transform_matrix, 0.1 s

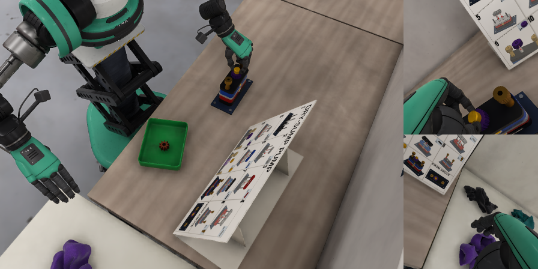R 462 -480 207, 0 0 -100, 100 0 0, 96, tips 15 -12 123, 21 106 124, 4 106 125, -13 107 122, -28 104 102. L 520 160 118, 3 1 -100, -98 -21 -3, 6, tips 15 -33 124, 15 -63 125, 7 -44 68, -9 -40 60, -21 -40 54. Base. Camera 953 -507 997, -34 39 -86, 74 67 1
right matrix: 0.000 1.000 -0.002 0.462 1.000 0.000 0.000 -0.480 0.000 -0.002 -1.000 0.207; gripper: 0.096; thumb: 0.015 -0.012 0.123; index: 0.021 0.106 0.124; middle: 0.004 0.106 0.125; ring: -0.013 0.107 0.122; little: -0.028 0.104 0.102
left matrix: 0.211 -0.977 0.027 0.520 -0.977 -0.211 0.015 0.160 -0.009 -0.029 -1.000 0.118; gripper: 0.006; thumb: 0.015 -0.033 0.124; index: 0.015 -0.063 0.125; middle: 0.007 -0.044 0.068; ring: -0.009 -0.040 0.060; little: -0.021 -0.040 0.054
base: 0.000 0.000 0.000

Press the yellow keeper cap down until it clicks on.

right matrix: 0.000 1.000 -0.001 0.462 1.000 0.000 0.000 -0.480 0.000 -0.001 -1.000 0.207
left matrix: 0.212 -0.977 0.029 0.520 -0.977 -0.212 0.014 0.160 -0.007 -0.032 -0.999 0.117; gripper: 0.000; thumb: 0.016 -0.046 0.121; index: 0.017 -0.050 0.122; middle: 0.007 -0.044 0.065; ring: -0.009 -0.041 0.057; little: -0.021 -0.040 0.053
